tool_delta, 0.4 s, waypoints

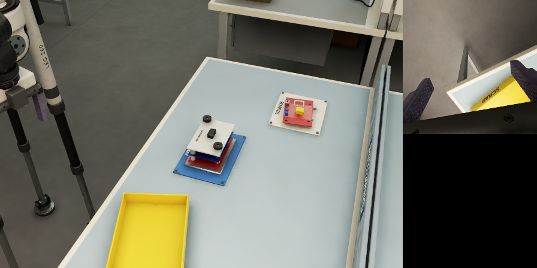R -377 600 742, 0 100 0, 59 0 81, 110. Base. Camera 837, 0 63 77, 100 -1 0

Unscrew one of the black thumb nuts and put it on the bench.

B509507500
